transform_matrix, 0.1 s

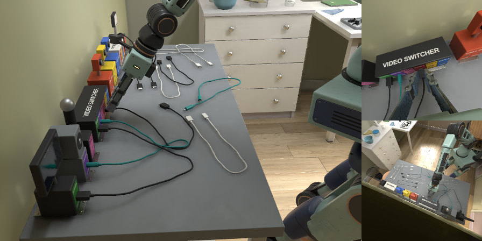R 594 350 852, 37 41 -84, 73 -68 -1, 18. Base. Camera -175 813 1313, 62 -59 -51, -70 -71 -2
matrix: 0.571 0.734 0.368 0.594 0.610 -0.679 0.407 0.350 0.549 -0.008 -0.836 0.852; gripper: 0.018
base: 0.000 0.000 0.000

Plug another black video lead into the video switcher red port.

matrix: 0.558 0.734 0.387 0.607 0.596 -0.679 0.428 0.363 0.577 -0.008 -0.817 0.852; gripper: 0.000
